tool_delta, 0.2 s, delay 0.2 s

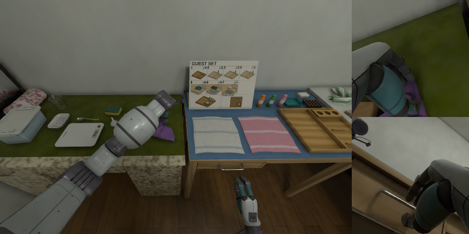R 311 737 249, -1 24 97, 0 -97 24, 26, tips 21 35 153, 30 81 154, 5 81 154. L -84 640 601, 3 100 -5, 48 -6 -88, 41, tips 22 -27 153, 30 -88 154, 6 -89 154. Base. Head 0 46. Camera 1393, 0 72 70, 100 0 0

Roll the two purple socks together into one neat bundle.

Rt500501500i500501500m500501501 L496526455508499511503t500502500i500499500m500499500
